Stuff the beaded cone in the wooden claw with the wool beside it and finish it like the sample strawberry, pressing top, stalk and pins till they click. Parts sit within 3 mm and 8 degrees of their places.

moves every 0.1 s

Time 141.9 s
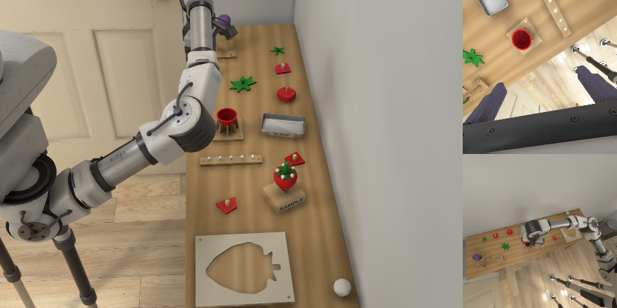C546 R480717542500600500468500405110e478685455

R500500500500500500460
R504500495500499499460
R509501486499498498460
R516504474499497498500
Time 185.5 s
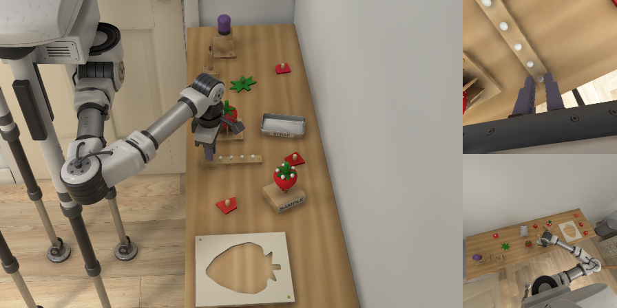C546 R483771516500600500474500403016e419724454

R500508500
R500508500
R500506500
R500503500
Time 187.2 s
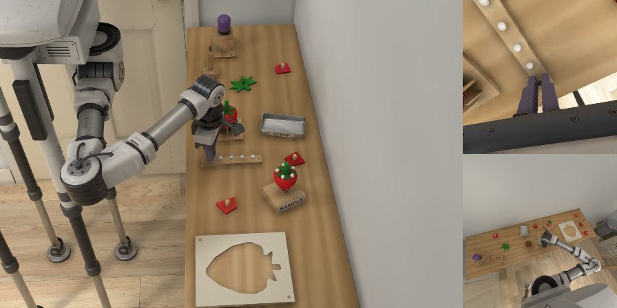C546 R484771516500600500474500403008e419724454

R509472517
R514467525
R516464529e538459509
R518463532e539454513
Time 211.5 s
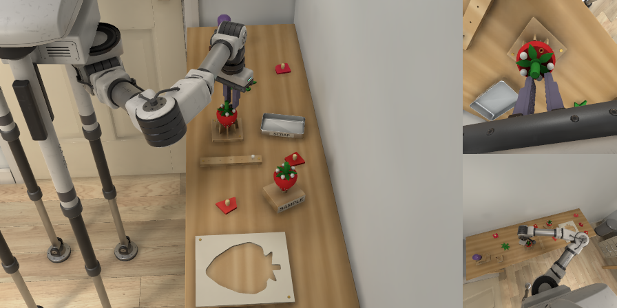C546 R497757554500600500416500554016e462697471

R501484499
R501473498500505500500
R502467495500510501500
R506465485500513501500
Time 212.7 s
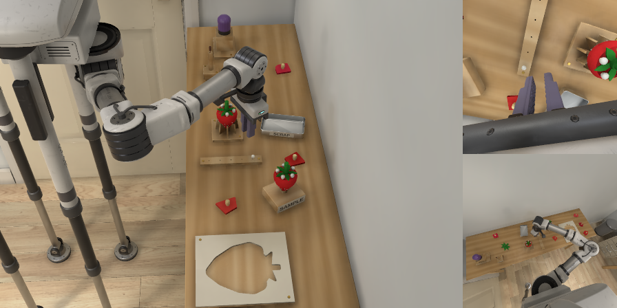C546 R509760524499600500448500586016e445699462

R509535476500513500500
R506527483500513499500
R503519490499512499500
R501510496499508500500
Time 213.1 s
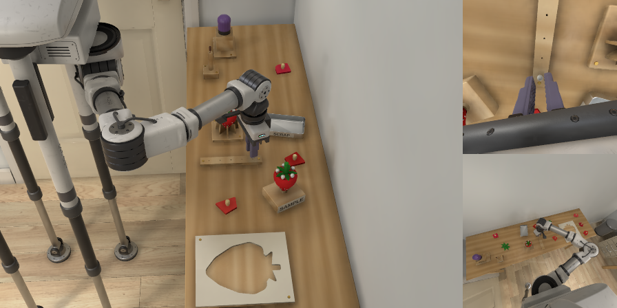C546 R511770518500600500464500593016e443704460

R501504499
hold
R500500500
hold
R499501500
R499504500
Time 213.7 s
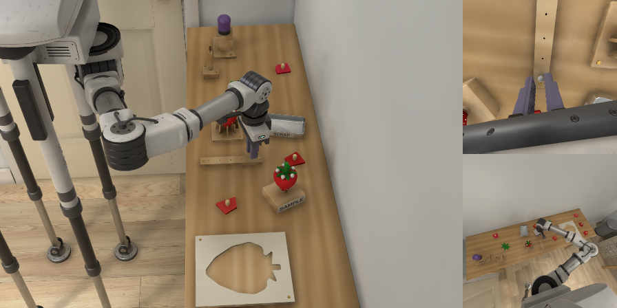C546 R511771518500600500465500594016e443704460

R499506501
R500508501
R500507500
R500505500
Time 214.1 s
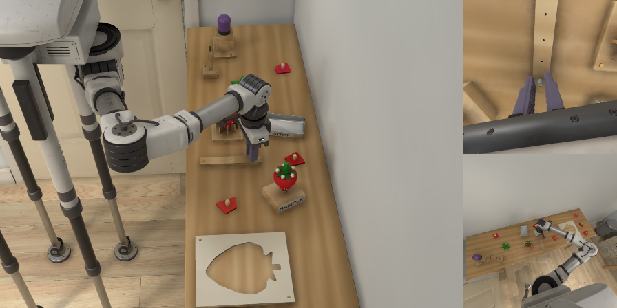C546 R511773518499600500465500594016e444705460

R500502500
hold
hold
R500500500500500499484
hold
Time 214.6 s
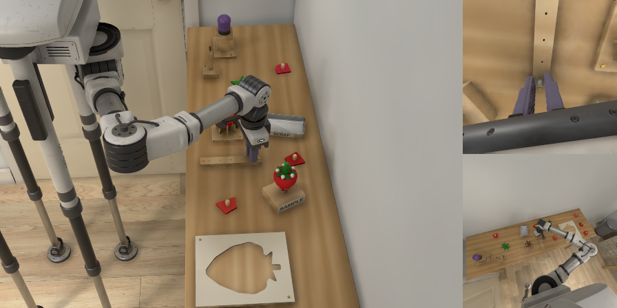C546 R511774518500600500465500594016e443706460

hold
hold
hold
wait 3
R500493500
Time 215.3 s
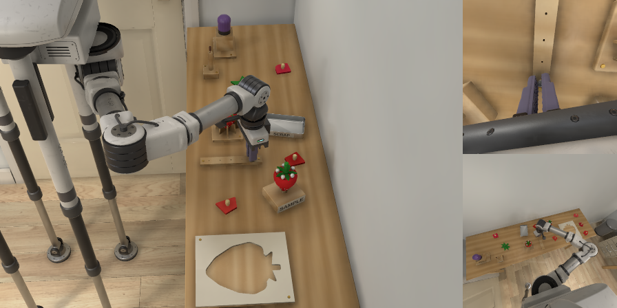C546 R511774518500600500465500594008e443706460

R499485501
R494476508
R488472516e499489502
R482467523501500501500
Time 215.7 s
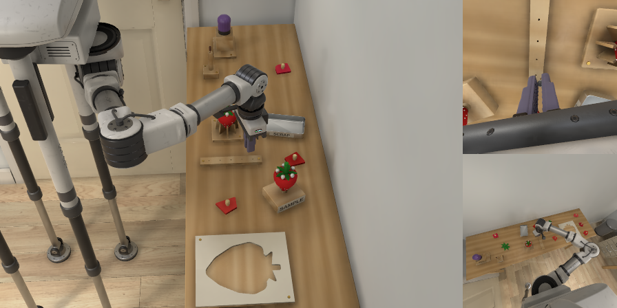C546 R509766521501600499465501594008e442702460

R479464527
R476463530
R475465532
R474468533
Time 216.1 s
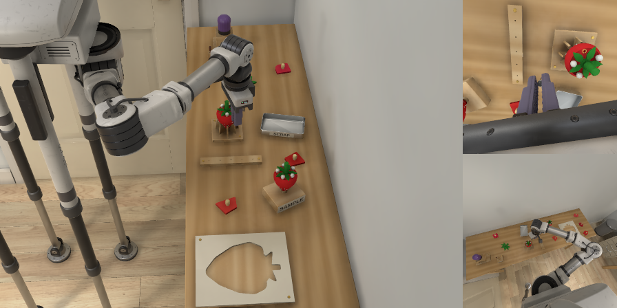C546 R500751533500600500465500594008e443694463

R474474534
R476491531
R480509526
R487518516
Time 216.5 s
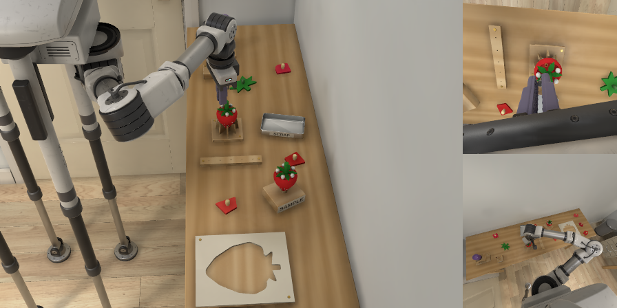C546 R490747545500600500465500594008e446688466

R494518507
R498511501
hold
hold
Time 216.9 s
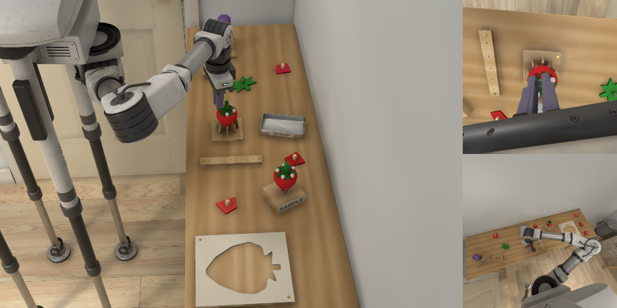C546 R488752546500600500465500594008e447689466

R501500500
hold
R500503500
R500506499
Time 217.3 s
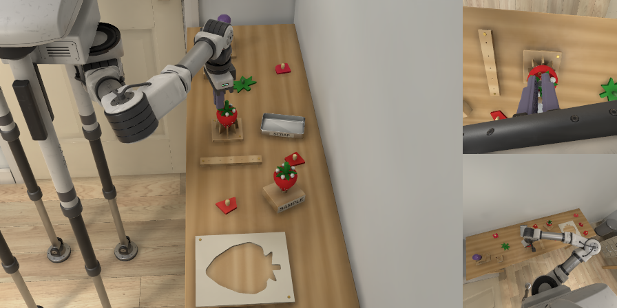C546 R488752546500600500465500594008e447689466

R500509499
R501509499
R500508500
R500507500
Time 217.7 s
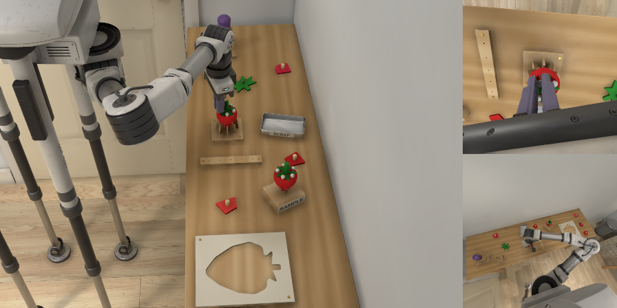C546 R489756546500600500465500594008e448691466

R500507500
R500508500
R501509500
R501508500
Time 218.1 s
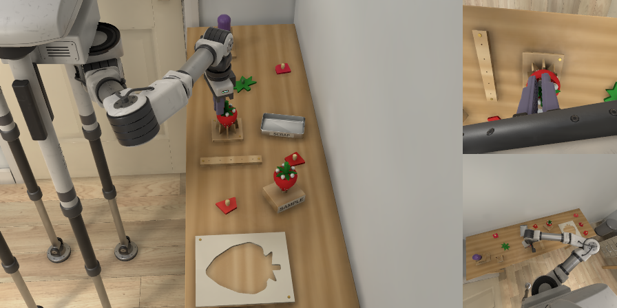C546 R488758546500600500465500594008e448691466

R501508500
hold
hold
R501502499
R501500499500500500510
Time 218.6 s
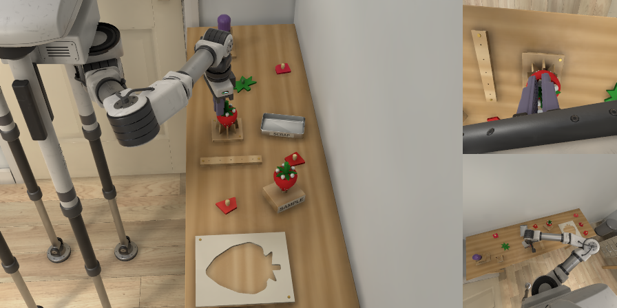C546 R488758546500600501465499593008e448692466

R501499500499500500508
hold
hold
R500498500
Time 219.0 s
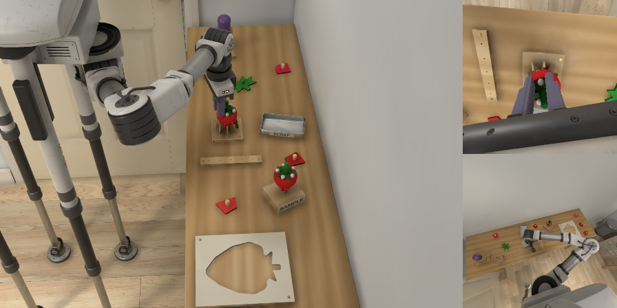C546 R489758546500600500465500594016e449691466

R500492500
R500485500
R499476500
R499469500501500500540
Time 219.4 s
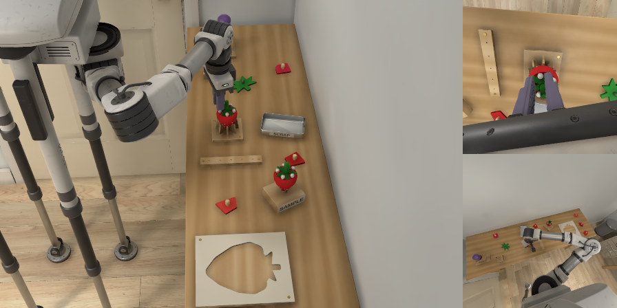C546 R488751546500600500465500594016e448689466

R497461501501500500540e495494501
R495458502500500500540e501503499
R491461503500500500539e502502500
R488468503
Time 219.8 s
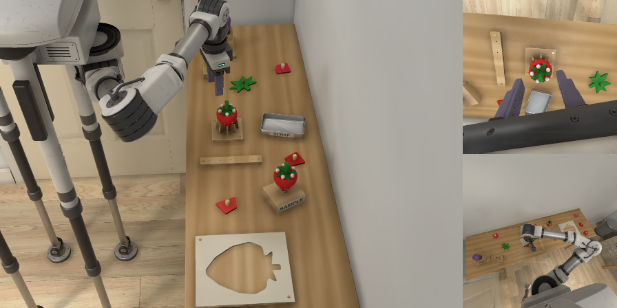C546 R486735547501600500465500594057e447688466

R486479503
R487489503
R492497502
hold
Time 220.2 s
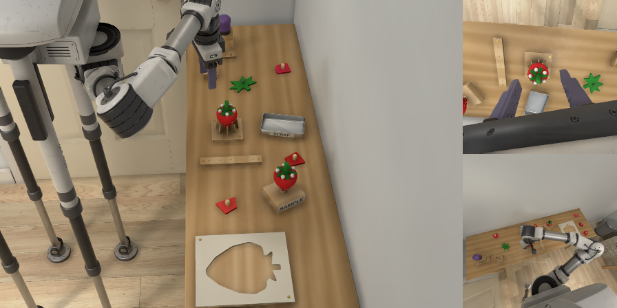C546 R482731548501600500465500594060e445686466

hold
hold
hold
hold
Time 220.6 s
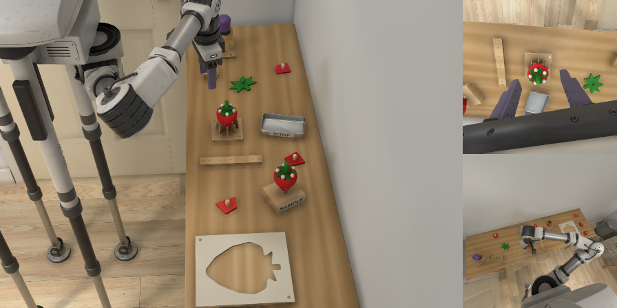C546 R482731548500600500465500594060e445686466

hold
hold
hold
hold
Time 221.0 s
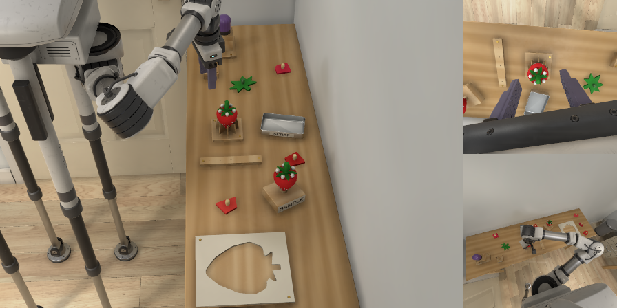C546 R482731548500600500465500594060e445686466

done
